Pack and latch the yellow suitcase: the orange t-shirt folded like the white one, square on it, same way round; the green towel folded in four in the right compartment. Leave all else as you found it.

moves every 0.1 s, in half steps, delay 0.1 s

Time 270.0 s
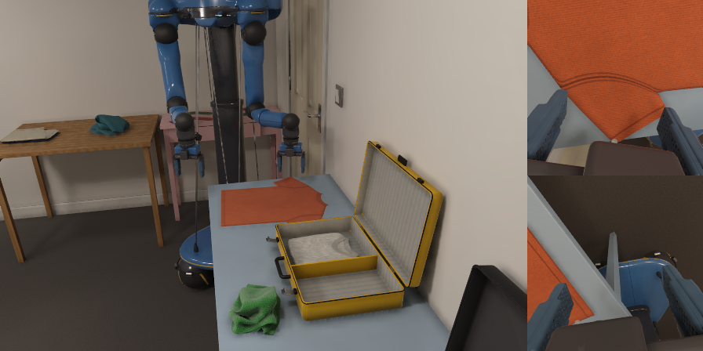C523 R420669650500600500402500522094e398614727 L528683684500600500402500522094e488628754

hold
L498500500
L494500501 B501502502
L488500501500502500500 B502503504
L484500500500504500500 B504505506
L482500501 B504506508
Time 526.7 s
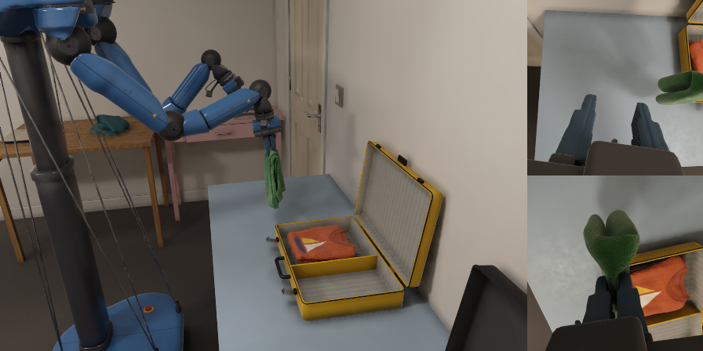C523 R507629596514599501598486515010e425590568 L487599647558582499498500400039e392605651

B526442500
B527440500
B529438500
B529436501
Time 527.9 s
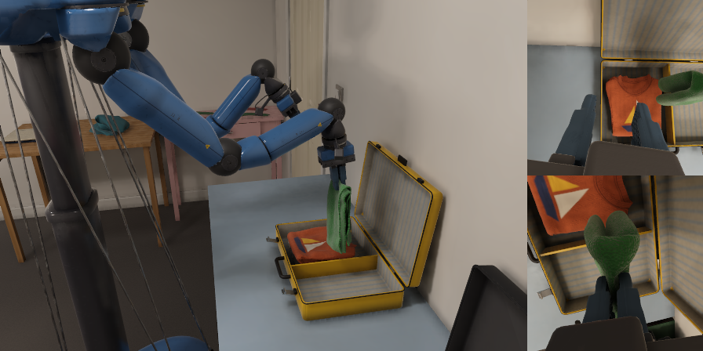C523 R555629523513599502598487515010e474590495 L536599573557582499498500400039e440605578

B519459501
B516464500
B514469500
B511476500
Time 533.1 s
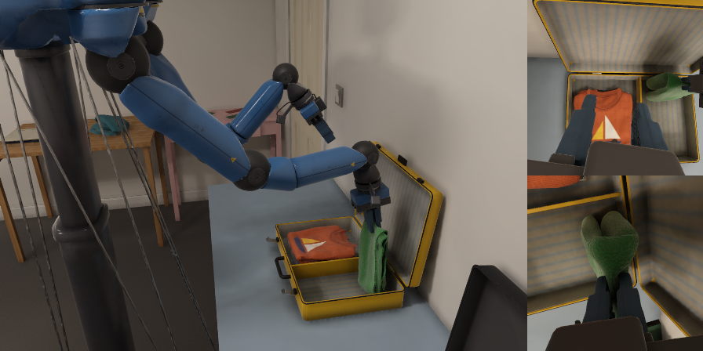C523 R575652503519598503597481516010e490590470 L550599551558582499498500400039e457605552

hold
hold
hold
hold
hold
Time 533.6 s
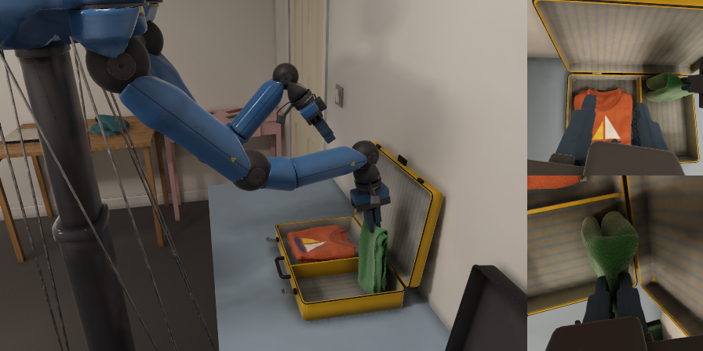C523 R575652503518598503597481515010e490590470 L550599551558582499498500400039e457605552

R494502500501500498500
R485508500501500496500
R475512500500500494500
R471514499500500494500
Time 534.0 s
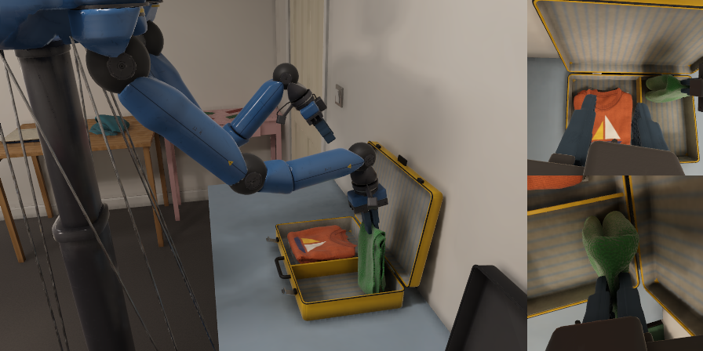C523 R573654503520598503597479515010e488592470 L550599551557582499498500400039e457605552

R470518497500500494500
R472520497500500494500
R474522496500500494500
R476522496500500494500
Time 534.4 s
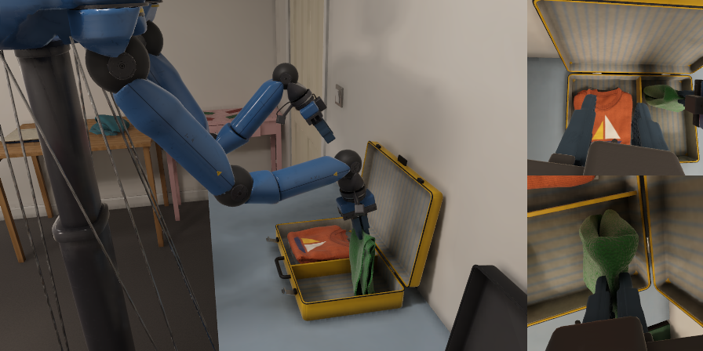C523 R567658502525597504596475515010e480598468 L550599551558582499498500400039e457605552

R477524498502500493500
R477526498502500493500
R476526496500500494500
R478524495500500494500
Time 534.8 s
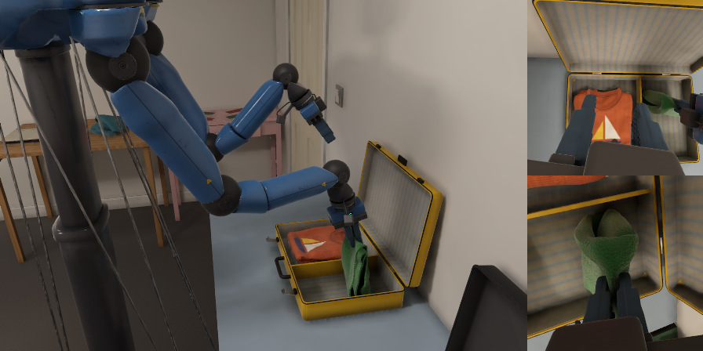C523 R561664502529596505595471514010e473603465 L550599551558582499498500400039e457605552

R479524497500500494500
R479526497
R477526498501500496500
R479526497
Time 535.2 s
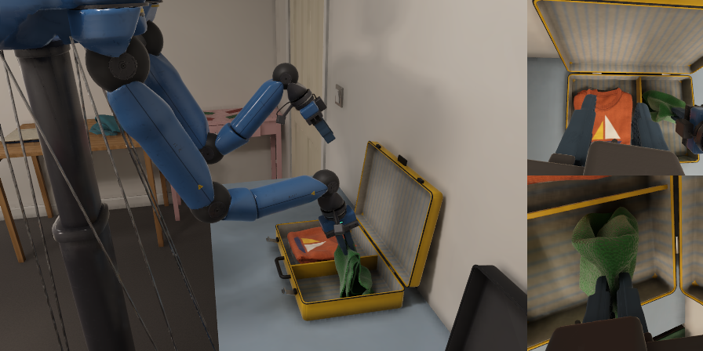C523 R557669501532595505594468514010e467606463 L550599551558582499498500400039e457605552

R478526495501500496500
R479524497500500494500
R483520498
R489514499
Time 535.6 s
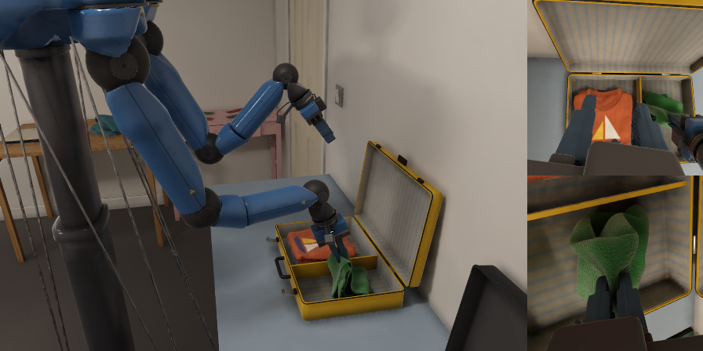C523 R552675500535594505593465514010e461608461 L550599551558582499498500400039e457605552

hold
hold
hold
hold
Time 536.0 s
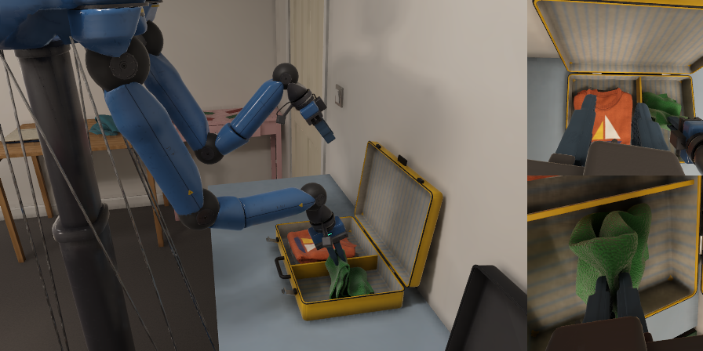C523 R551676500535593506592465514010e460609460 L550599551558582499498500400039e457605552

hold
hold
hold
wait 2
R493502498500500498500
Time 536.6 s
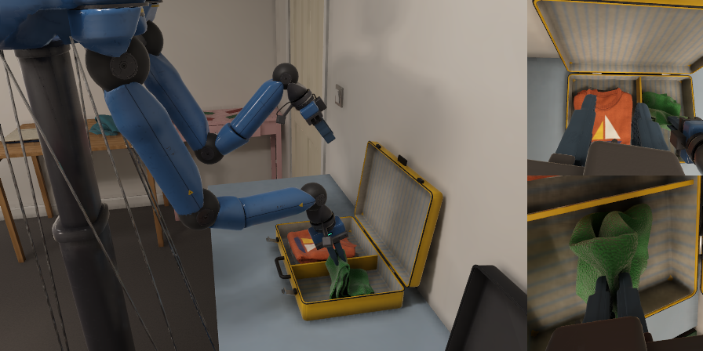C523 R551676500535593506593465514010e460609461 L550599551558582499498500400039e457605552

R484504496
R478506493501498496500
R475510492501498496500
R476512494501500496500
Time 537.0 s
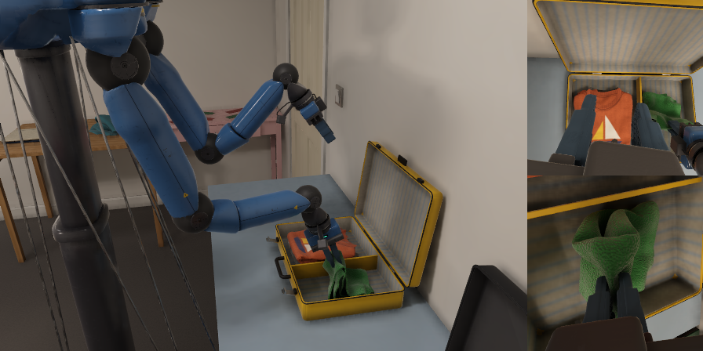C523 R547678499536593506592463514010e457610459 L550599551557582499498500400039e457605552

R476512494499500496500
R478514495499500496500
R481516497501500496500
R481518497
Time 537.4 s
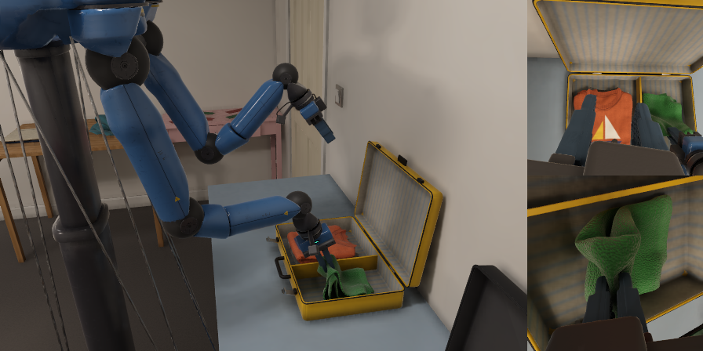C523 R543681498539592506591461514010e451612457 L550599551558582499498500400039e457605552

R478522495
R481522497500500498500
R483524498
R487524499
